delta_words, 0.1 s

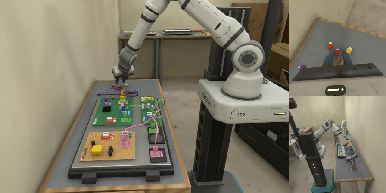R -147 420 1169, -28 79 55, 89 -1 46, 31. Base. Camera 468, 0 41 91, 100 1 0

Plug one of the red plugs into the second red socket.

R down 10 away 2 tipaway 0 B500500500
